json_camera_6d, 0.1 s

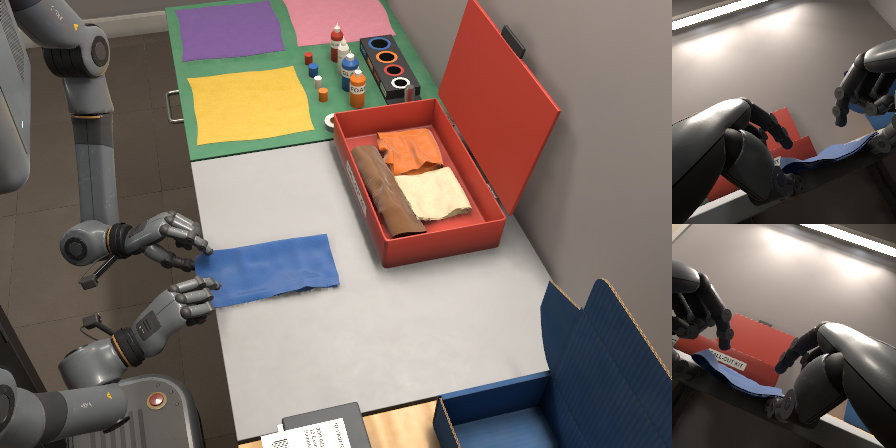R -212 127 1201, 71 -9 70, 46 -70 -55, 18, tips 17 23 124, 26 70 125, 6 44 75, -13 40 67. L -240 56 1271, 88 43 20, -46 69 55, 19, tips 17 -22 124, 26 -71 125, 6 -44 75, -13 -40 67. Base. Camera 971, 1 -69 -72
{"right": {"position": [-0.212, 0.127, 1.201], "rotation": [-0.541, -0.711, 0.449, 0.457, -0.696, -0.553], "gripper": 0.018, "thumb": [0.017, 0.023, 0.124], "index": [0.026, 0.070, 0.125], "middle": [0.006, 0.044, 0.075], "ring": [-0.013, 0.040, 0.067]}, "left": {"position": [-0.240, 0.056, 1.271], "rotation": [-0.103, 0.579, -0.809, -0.464, 0.692, 0.554], "gripper": 0.019, "thumb": [0.017, -0.022, 0.124], "index": [0.026, -0.071, 0.125], "middle": [0.006, -0.044, 0.075], "ring": [-0.013, -0.040, 0.067]}, "base": [0.000, 0.000, 0.000]}

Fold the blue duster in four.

{"right": {"position": [-0.212, 0.127, 1.201], "rotation": [-0.541, -0.711, 0.449, 0.457, -0.697, -0.553], "gripper": 0.012, "thumb": [0.017, 0.026, 0.124], "index": [0.026, 0.065, 0.125], "middle": [0.006, 0.044, 0.074], "ring": [-0.013, 0.040, 0.067]}, "left": {"position": [-0.240, 0.057, 1.271], "rotation": [-0.103, 0.578, -0.809, -0.465, 0.691, 0.553], "gripper": 0.013, "thumb": [0.017, -0.026, 0.124], "index": [0.026, -0.067, 0.125], "middle": [0.006, -0.044, 0.075], "ring": [-0.013, -0.040, 0.066]}, "base": [0.000, 0.000, 0.000]}
